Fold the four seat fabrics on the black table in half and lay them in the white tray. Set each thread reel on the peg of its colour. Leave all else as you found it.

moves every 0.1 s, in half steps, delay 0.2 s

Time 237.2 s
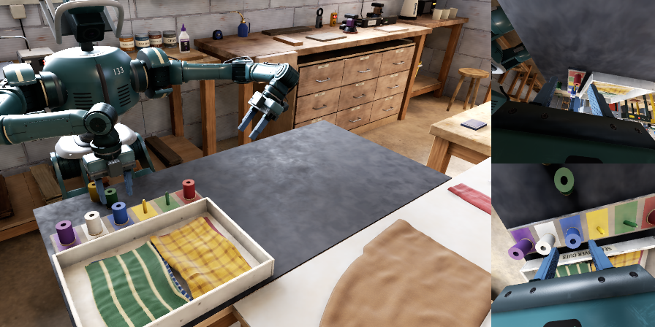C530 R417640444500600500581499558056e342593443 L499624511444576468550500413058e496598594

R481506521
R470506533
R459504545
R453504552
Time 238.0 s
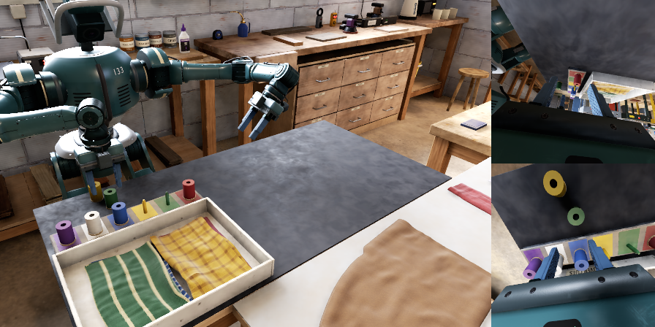C530 R405642458500600499581500559056e332595441 L499624511444576468550500413058e496598594

R453506552e474498500
R459508547e480496501
R468510537
R478514524
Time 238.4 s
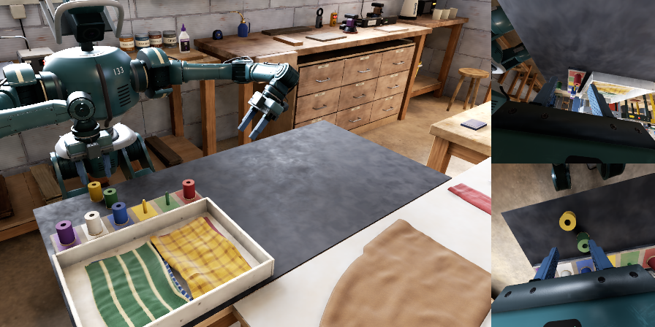C530 R393642471500600499581500559056e325595441 L499624511444576468550500413058e496598594

R489524512
R495538504
R498546501
R500548500
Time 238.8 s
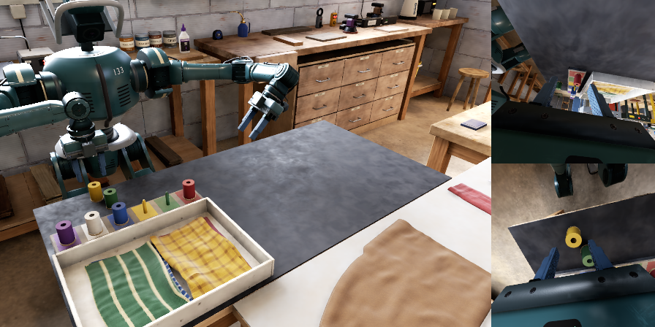C530 R388646476500600500581500559056e323596441 L499624511444576468550500413058e496598594

R500542500
R500536500
R500530500
R500522500
